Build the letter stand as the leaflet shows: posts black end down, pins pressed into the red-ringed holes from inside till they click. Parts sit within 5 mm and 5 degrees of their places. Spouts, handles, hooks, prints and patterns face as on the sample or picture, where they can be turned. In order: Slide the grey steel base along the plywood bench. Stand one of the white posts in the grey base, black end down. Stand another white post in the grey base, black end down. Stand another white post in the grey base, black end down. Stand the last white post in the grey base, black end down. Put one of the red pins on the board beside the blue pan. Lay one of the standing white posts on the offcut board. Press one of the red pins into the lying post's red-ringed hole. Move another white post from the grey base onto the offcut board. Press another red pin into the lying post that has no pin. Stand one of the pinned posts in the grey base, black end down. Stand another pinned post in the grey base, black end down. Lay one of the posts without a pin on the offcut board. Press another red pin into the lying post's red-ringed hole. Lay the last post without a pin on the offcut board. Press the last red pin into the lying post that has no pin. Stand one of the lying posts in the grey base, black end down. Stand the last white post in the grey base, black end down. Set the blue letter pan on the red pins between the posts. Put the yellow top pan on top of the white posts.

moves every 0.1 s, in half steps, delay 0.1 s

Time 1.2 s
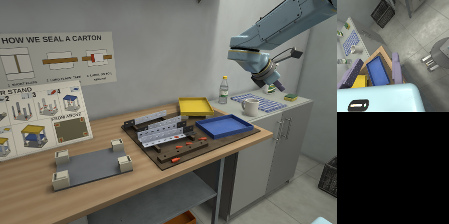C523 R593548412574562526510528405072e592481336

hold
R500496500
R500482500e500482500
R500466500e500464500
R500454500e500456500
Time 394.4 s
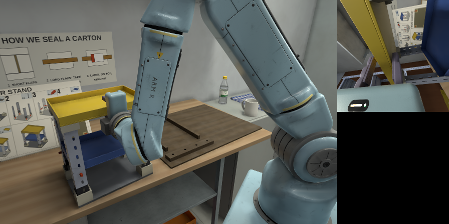C523 R458556384440500580501600500038e515479346

R532502457
R539500448498500498500
R533494453491500493500
R525486466484500488500
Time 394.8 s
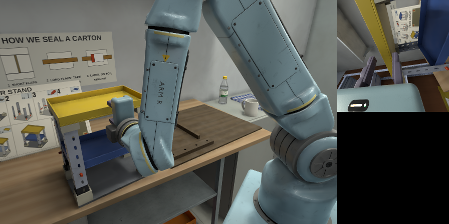C523 R464557375440501580501600500038e516478340

R517480479478502485500
R512480484477502483500
R506484489482500487500
R503488493486498490500
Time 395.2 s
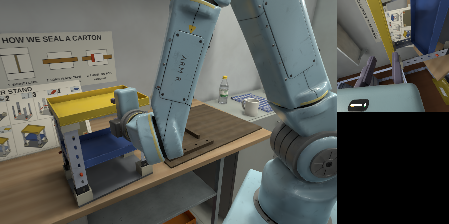C523 R469553369442520579512598484038e533469342

hold
hold
hold
hold
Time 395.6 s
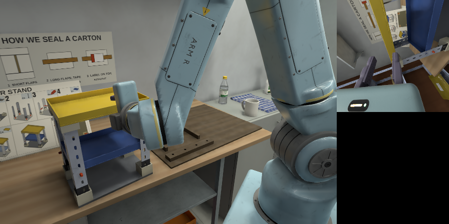C523 R469552369442526577516597480038e536467343

hold
hold
hold
hold
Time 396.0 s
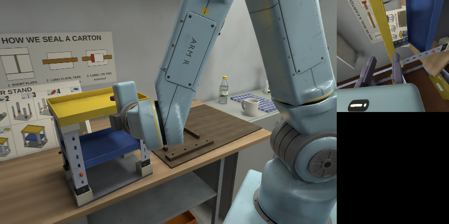C523 R469552369442525577516597480038e535467343

hold
hold
hold
hold
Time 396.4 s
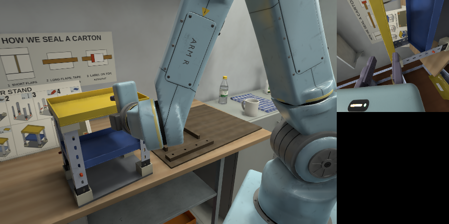C523 R469552369442525577516597480038e535467343

done
